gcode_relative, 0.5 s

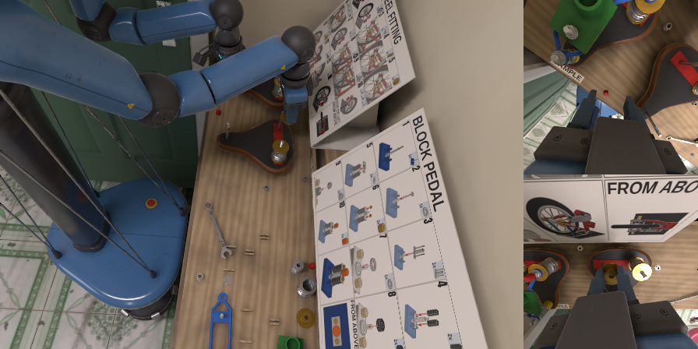R 563 88 153, 10 2 -99, 17 -99 0, 24. L 398 202 125, 7 -1 -100, 50 -87 4, 51. Base. Camera 432 -544 865, 7 52 -85, 99 3 11

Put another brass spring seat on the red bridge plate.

T1 G91 G1 X-12.6 Y24.0 Z-1.5 A0.0 B0.0 C0.0 S14.3
